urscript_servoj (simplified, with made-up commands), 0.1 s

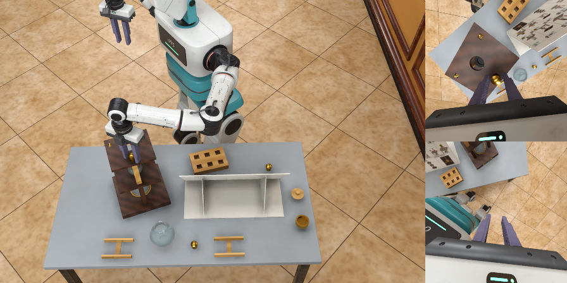R joints 145 39 -99 113 -41 98 40, 290 -141 505, 0 0 -100, 56 -83 0, 32. L joints 101 46 -86 83 -84 103 -113, 517 287 353, -1 0 -100, -48 88 1, 40. Torso joints 396. Base. Camera 806 1252 1655, -34 -51 -79, -81 58 -2
right: servoj([2.5288, 0.6799, -1.7194, 1.9692, -0.7099, 1.7155, 0.7020])
right: rq_move(191)
left: servoj([1.7569, 0.8000, -1.4979, 1.4440, -1.4633, 1.7986, -1.9777])
left: rq_move(176)
set_torso([0.396])
set_base([0.000, 0.000, 0.0000])

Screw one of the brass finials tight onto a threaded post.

right: servoj([2.5276, 0.6806, -1.7201, 1.9716, -0.7112, 1.7134, 0.7025])
left: servoj([1.7710, 0.8017, -1.5191, 1.4424, -1.4497, 1.7874, -1.5185])
set_base([0.000, 0.000, 0.0004])
